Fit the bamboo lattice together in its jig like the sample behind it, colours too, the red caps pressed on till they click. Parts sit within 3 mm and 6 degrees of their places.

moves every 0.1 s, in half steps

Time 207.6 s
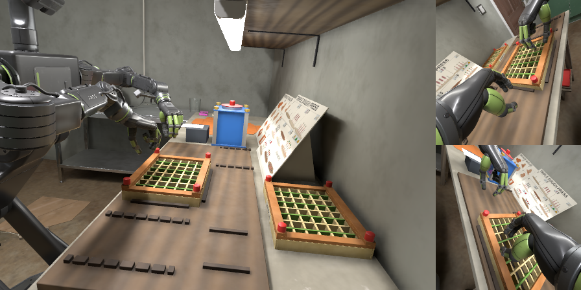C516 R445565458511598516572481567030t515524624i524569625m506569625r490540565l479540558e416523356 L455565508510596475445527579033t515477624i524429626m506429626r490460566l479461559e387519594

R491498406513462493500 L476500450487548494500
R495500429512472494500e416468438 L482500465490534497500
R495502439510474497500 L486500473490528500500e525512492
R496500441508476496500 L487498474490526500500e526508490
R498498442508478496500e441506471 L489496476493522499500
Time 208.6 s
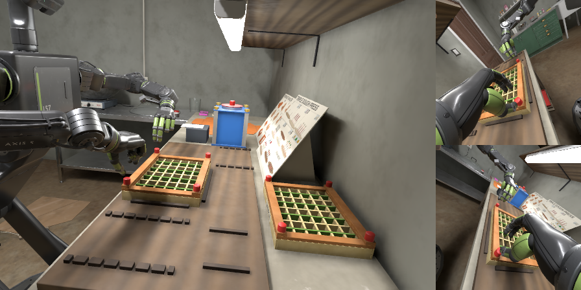C516 R443565423504592540530461587030t515524624i524569625m506569625r490540566l478539559e379525333 L448565493496591459488541591033t515477624i524429626m506429626r490460566l479461559e400525589

R496498479504490498500 L497498500498502499500
R496498492
R498498499500498500500
hold
hold
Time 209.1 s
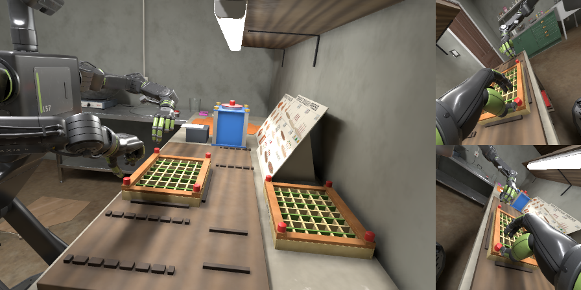C516 R442565420503591542526459588030t515524624i524569625m506569625r490540566l478539559e378525333 L448565493496591458489541590033t515477624i524429626m506429626r490460566l479461559e400525589

R497498500 L498498499
hold
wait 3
R499498502
hold
hold
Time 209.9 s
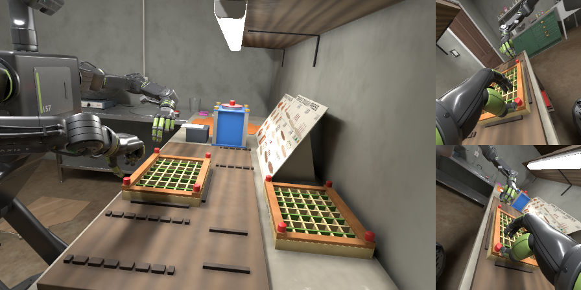C516 R442565420503591542526459588030t515524624i524569625m506569625r490540566l478539559e378525333 L448565493496591458489541590033t515477624i524429626m506429626r490460566l479461559e400525589

hold
Lt505498500i500495500m501499500r500500501
Lt530484497i501478500m501486503r500501508l500500502
Lt548464484i502451489m500464502r498489537l499499517
Lt544446468i502443478m499434486r493445553l491474541
Lt516440457i501459478m498437476r493401524l481430532
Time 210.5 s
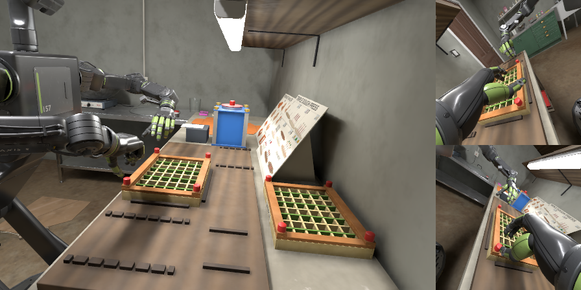C516 R442565420503591542526459588030t515524624i524569625m506569625r490540566l478539559e378525333 L448565493496591458489541590044t570433602i526373612m506374622r486428618l476449594e400525589

Lt488452464i500480485m498465482r495414496l480420504
Lt486474480i500491492m499489491r499455481l490453490
Lt493493494i499499499m499497497
Lt499508506i493524518m499522513r500505503l501500500
Lt494523513i491557528m499571515r502551517l502518509
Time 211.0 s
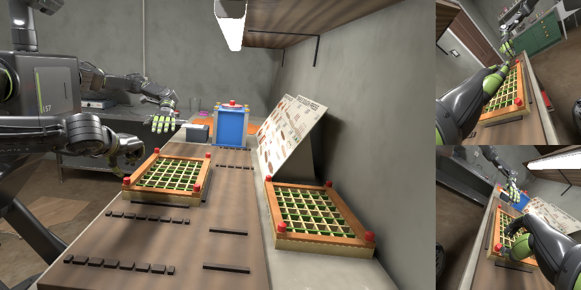C516 R442565420503591542526459588030t515524624i524569625m506569625r490540566l478539559e378525333 L448565493496591458489541590017t557403580i521375614m504367618r483367608l460386593e400525589

Lt484536512i493578519m501597481r506590494l511559505
Lt471543501i497561506m503573452r507583457l516573475
Lt472536493i501538496m502530455r503543449l512551459
Lt481522494i501514497l507516468
Lt493508497i501506498l503501487
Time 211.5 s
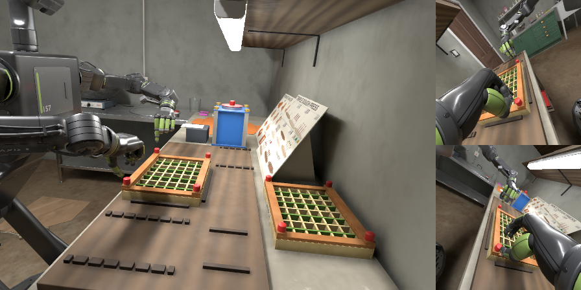C516 R442565420503591542526459588030t515524624i524569625m506569625r490540566l478539559e378525333 L448565493496591458489541590000t523454582i517450625m506456575r490460568l477462564e400525589

Lt498502499i500502499r500500497l501500495
Rt506503500i500506501m500501500 Lt498502499i500502500
Rt531517496i502527499m500514504r500499508l500500502
Rt548537483i503553488m500537503r498512538l499501519 Li500501500
Rt544553467i502559476m499565488r493557553l491526542
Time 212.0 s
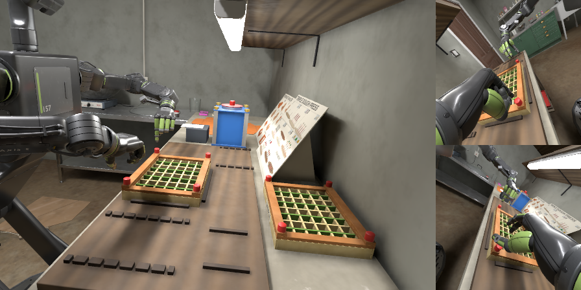C516 R442565420503591542526459588040t557549616i526611620m507597630r489543594l478538573e378525333 L448565493496591458489541590000t521456581i517453624m506456575r490460566l478462560e400525589

Rt515559457i500540478m498565475r493600522l482570532
Rt489547465i500518486m498542476r495588491l483577506
Rt487524482i500508492m499511492r499538486l488549487
Rt492507496i499500501m499499501r500507495
Rt499491507i493476519m499471517r501489508l497503496
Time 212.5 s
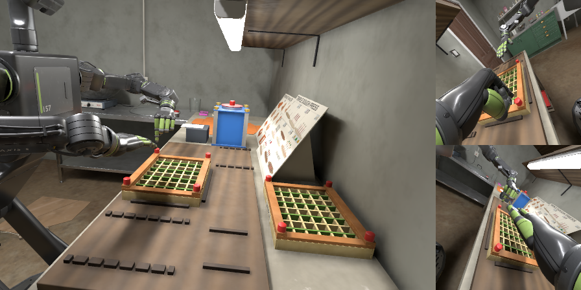C516 R442565420503591542526459588026t558602575i526639602m504646610r483636606l459617591e378525333 L448565493496591458489541590000t521456581i517452625m506456575r490460566l478462560e400525589

Rt494478513i490442529m499427513r502452515l502478511
Rt484464511i493421519m501405477r505413492l513438506
Rt472457501i497439506m503430450r506420455l518428480
Rt473464494r506457451l512450458
Rt482478494m501495481r502491472l508484467
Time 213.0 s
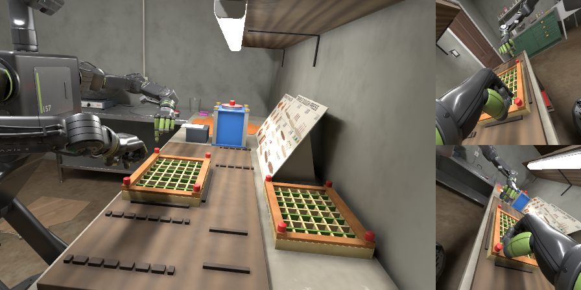C516 R442565420503591542526459588000t528551584i516554626m506543577r490540573l476539568e378525333 L448565493496591458489541590000t521456581i517452625m506456575r490460566l478462560e400525589

Rt492491497i500498499m500500495r500499492l503498488
Rt496496498i500498500r500501495l501500495
R497508500t497497498i501496499 L497506500
R497522500i501496499 L496520499502500501500
R497528500 L496526499
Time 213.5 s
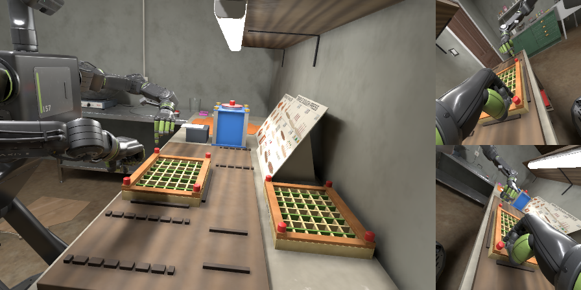C516 R442569420503591542526459588000t521544580i517549625m506544574r490541566l478539560e378526333 L448568493496591459489541591000t521456581i517452625m506456575r490460566l478462560e401525589

R498524499 L498524499
R498520499500498500500i500499500 L499520502
R497520500 L497520500
R497522500500500500500 L497522500
R497528500 L497528500
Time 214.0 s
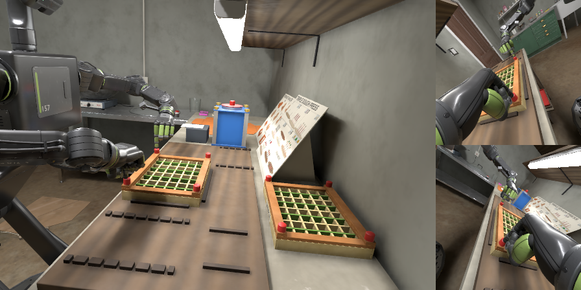C516 R442572420504590543525458587000t521544580i517549625m506544574r490541566l478539560e378528333 L448571493497591458489542590000t521456581i517451625m506456575r490460566l478462560e401527588

R499532502 L500532500
R500534503i500498499 L500536500
R500538503 L498538499
R500540503 L500540497i500502499
R500542503i500499500 L500542497
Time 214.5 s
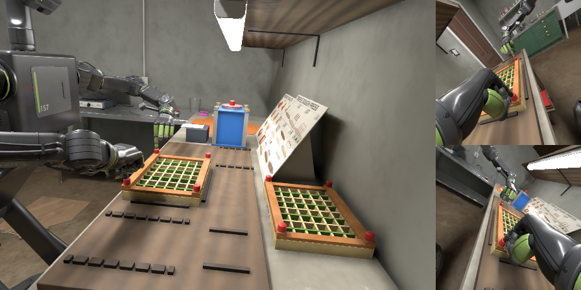C516 R442572420505590544525457587000t521544580i517550625m506544574r490541566l478539560e378528333 L448571493498590457489543590000t521456581i517450625m506456575r490460566l478462560e401528588

Ri499500500 Li501503499
R500532503i500498500 L500534497
R501518506i501496499 L500520497
R501502506i501495498 L500504497i500504499
R499486504i501496499 L498486499i500504499
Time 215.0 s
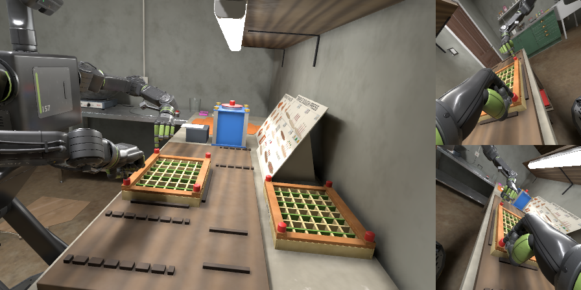C516 R443572420503590543525458587000t521544580i517547624m506544574r490541566l478539560e378528333 L448571493496591458489541590000t521456581i517452625m506456575r490460566l478462560e401528588

R499470502 L497472500i500504499
R497460500i500499500 L497460500i500501500
R494468501i499502501 L496468502i500499500
Li500498501
L500496500498500499500
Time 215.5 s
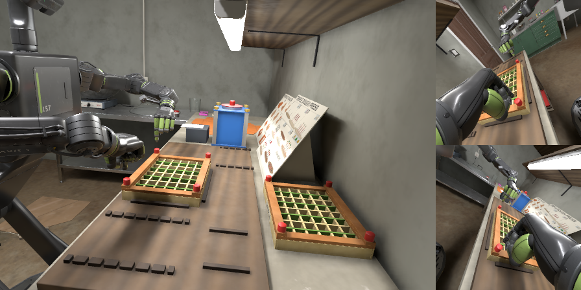C516 R442565420503591542525459588000t521544580i517547624m506544574r490541566l478539560e378526333 L448565493496591459489541591000t521456581i518453624m506456575r490460566l478462560e400525589

Le503492500
Re503490500 L498500499
hold
hold
R500498500 L502498501
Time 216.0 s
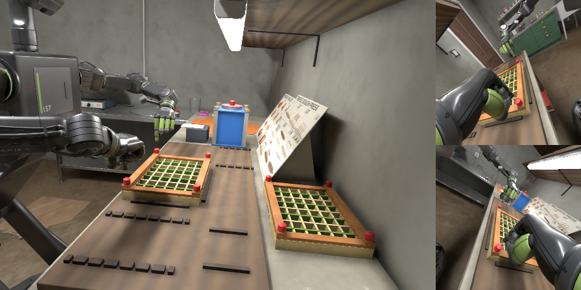C516 R442565420502591542525459588000t521544580i517548624m506544574r490541566l478539560e378525333 L448565493496591458489541590000t521456581i518452625m506456575r490460566l478462560e400524589

R521496499 L521496499
R547494496 L545494495
R575492493 L575490493
R597490491 L597490491
R611492489 L610494491
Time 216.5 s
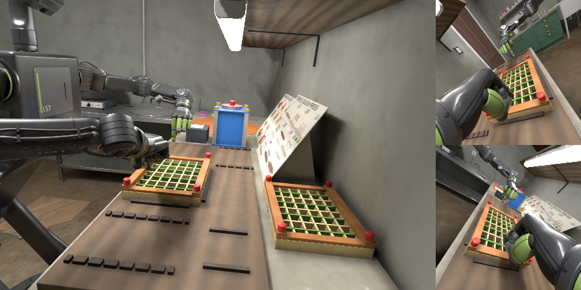C516 R461564419502591542525459587000t521544580i517548624m506544574r490541566l478539560e390528337 L467563491496591458489541590000t521456581i518452625m506456575r490460566l478462560e411527582

R614498489e584510549 L613498490e577508436
R607504491e582506555 L606504490
R593510492e570508556 L593508492501498498500
R572510493e557508551 L572508493
R553506494 L555506495
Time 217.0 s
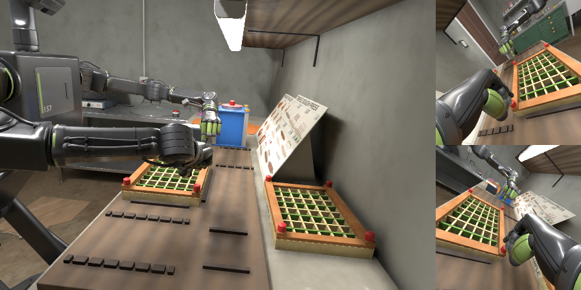C516 R487566417502591542525459587000t521544580i517548624m506544574r490541566l478539560e410530352 L493565489496591458489541590000t521456581i518452625m506456575r490460566l478462560e429529565

R532502495 L532504498
R514500498 L513500500
hold
hold
hold
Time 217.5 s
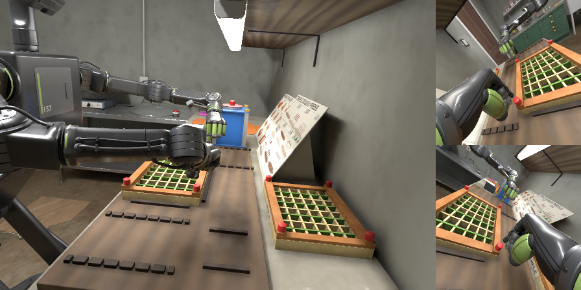C516 R491566416502591542525459588000t521544580i517548624m506544574r490541566l478539560e414531356 L497566489496591458489541590000t521456581i518452625m506456575r490460566l478462560e431530561

hold
R497510500 L497510500
R499520502 L496520499500502500500
R499522502 L496522499
R497520500 L498520499
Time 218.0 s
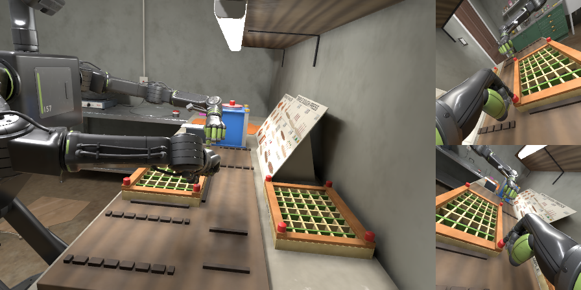C516 R491571416502591542525459588000t521544580i517548624m506544574r490541566l478539560e414532356 L497570489496591458489541590000t521456581i518452625m506456575r490460566l478462560e431532561

R497522500 L497522500
R497524500 L497522500
R497532500498500499500 L497532500
R499538502 L498538499
R500544503 L498544499
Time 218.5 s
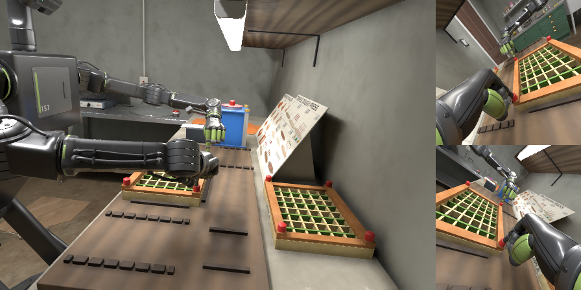C516 R491572416505590544525457587000t521544580i517548625m506544574r490541566l478539560e414534357 L497571489498590456490543590000t521456581i517452625m506456575r490460566l478462560e432534559

R500548503 L498548499i500501500
R500550503 L497550498
R500552503 L498552496
Li500501500
R500550503 L498548496
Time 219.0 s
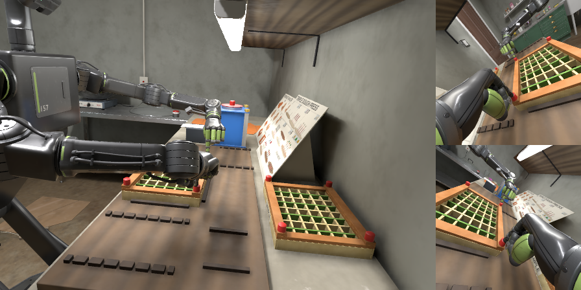C516 R490572416506589544524456586000t521544580i517549625m506544574r490541566l478539560e414535357 L496571489498589455490544589000t521456581i517451625m506456575r490460566l478462560e432535559

R502536504i500498499 L499536494
R502518504e500492497 L499518494i500502499
R500500503i500497499e498484493 L499500494i500503499
R499484502i500501500 L500482497
R497470500i500499500 L498470499i500503499
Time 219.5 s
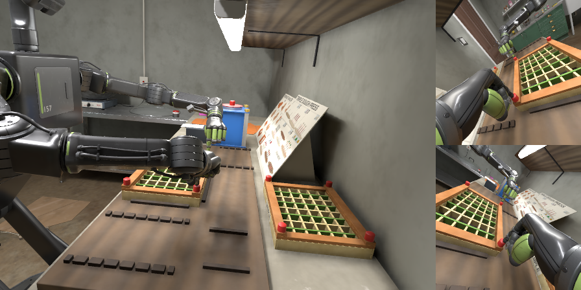C516 R492570416503591542525459587000t521544580i517547624m506544574r490541566l478539560e414533356 L497569488496591458489541590000t521456581i517453624m506456575r490460566l478462560e432533560

R494462501500500500500 L494464501501498498500i500501500e502478507
R493474499i500499500 L493476502i500499500
Ri500501500
Ri500501500
Li500498501
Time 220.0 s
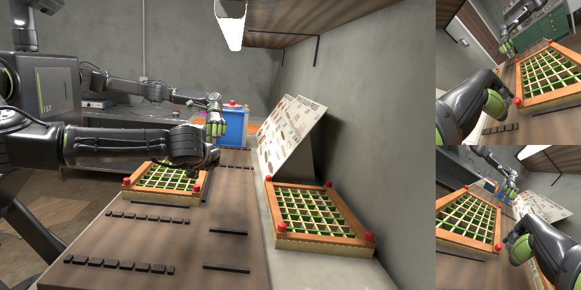C516 R491566416503591542525459587000t521544580i518545624m506544574r490541566l478539560e414531355 L497566489497591458489541591000t521457581i518455624m506456575r490460566l478462560e431530561

Ri500502501 Li500498501
Ri500502501 L497496500
hold
hold
R484482495496502499500 L487482507503498500500
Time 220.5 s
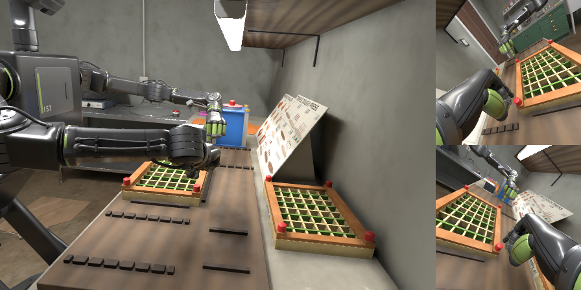C516 R491566416503591542525459588000t521544580i518547624m506544574r490541566l478539560e414531355 L497565489496591459489541591000t521456581i518453624m506456575r490460566l478462560e431530561

R469466488490502500500 L472466516508498499500
R447454480484504500500 L452454528515496497500
R430452475479508501500e447452448 L434452537521494496500
R423458472476508501500e439452449 L427456544524492496500
R423468472476508501500e446458459 L431466542525492497500
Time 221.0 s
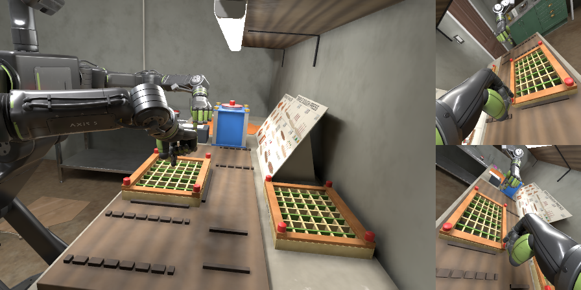C516 R474555409505597524531476592000t521544580i518547624m506544574r490541566l478539560e401520343 L481554499501597475484525596000t521456581i518453624m506456575r490460566l478462560e421520575

R436476477480506502500 L443476533521494499500
R455482482486504502500 L457482525516496500500
R473490489492502501500 L475490516508498499500
R487494494494500501500 L488494508504498501500
L495496503502500501500
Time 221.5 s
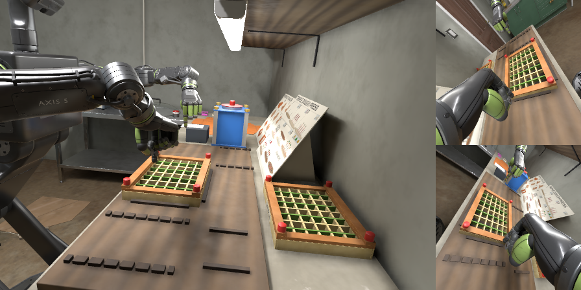C516 R465552405505599514534486593000t521544580i518547624m506544574r490541566l478539560e392515338 L473551504502599486481514597000t521456581i518453624m506456575r490460566l478462560e414516582

R497498500 L497498500
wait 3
Lt500499502i499496501
Lt499502517i498482504m500499511r500501505l500500501
Lt497519537i498466504m499490531r500499525l501502514
Lt495542540i502453501m498462546r498473550l499489538
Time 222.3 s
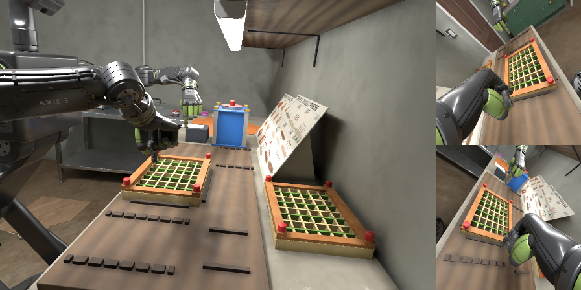C516 R465552405505599514533486593000t521544580i518547624m506544574r490541566l478539560e392515338 L473552504502599486482515597000t520459600i516436628m506455589r490462576l478463564e414516582

Lt496551523i504459496m498441536r498445548l495457545
Lm499450517r498438525l494436525
Lt499517498i503487497m500473502r500466506l496448503
Lt499507498r500484498l499476495
Lr500493499
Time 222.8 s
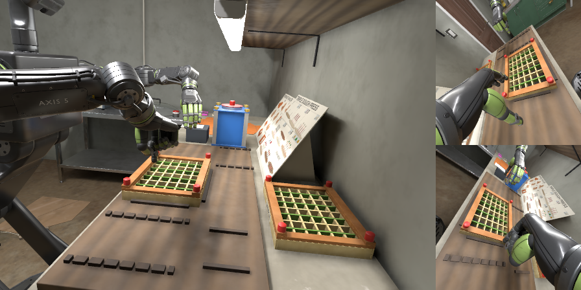C516 R465552405505599514533485593000t521544580i518547624m506544574r490541566l478539560e392515338 L473552504502599486482515597096t515510623i521395625m504395625r487399623l472399604e414516582

Lt500502500l500497498
Rt500501502i499503501
Rt499499516i498516504m500500510r500499504l500500501
Rt497484536i500532504m499512532r500499521l501498512
Rt495455540i503548500m498533545r498523548l499508537
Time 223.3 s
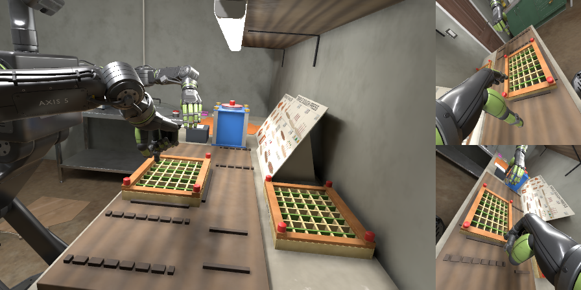C516 R465552405505599514533485593000t520542599i516563628m506545589r490538574l478537563e392515338 L473552504502599486482515597096t515512623i521394624m504394625r487394622l473399604e414516582

Rt496451526i503537498m499554537r497559549l494539546
Rt498461506i504527495m499546517r498559530l493561530
Rt499482498i502512497m500530503r500538506l495550506
Rm500513500r500518498l499529493
Rt500497499m500506500
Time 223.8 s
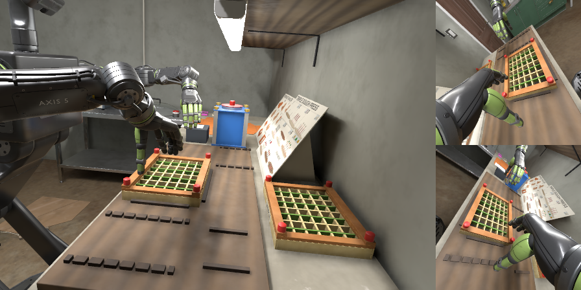C516 R465552405505599514533485593096t515489623i521603625m504604625r487602623l471598605e392515338 L473552504502599486482515597096t515512623i521394624m504394625r487394622l473399604e414516582

Rr500505499
Rl500502499
hold
hold
hold
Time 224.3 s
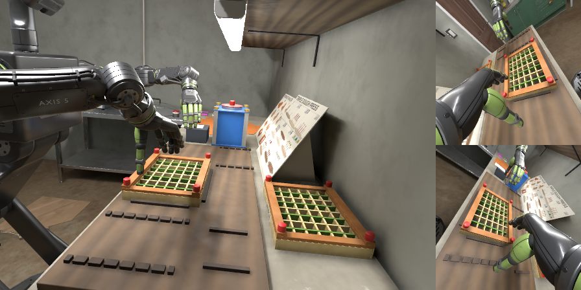C516 R465552405505599514533485593096t516488623i521604625m504606625r487607622l471604602e392515338 L473552504502599486482515597096t515512623i521394624m504394625r487394622l473399604e414516582

hold
hold
hold
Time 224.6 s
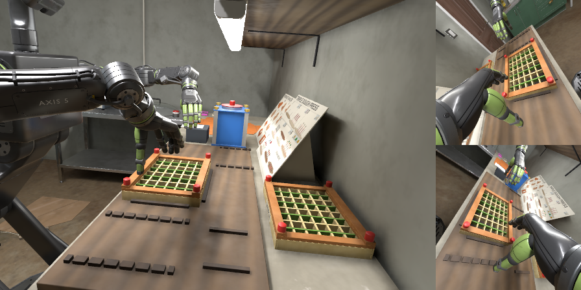C516 R465552405505599514533485593096t516488623i521604625m504606625r487607622l471604602e392515338 L473552504502599486482515597096t515512623i521394624m504394625r487394622l473399604e414516582

hold
hold
hold
hold
hold
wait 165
done
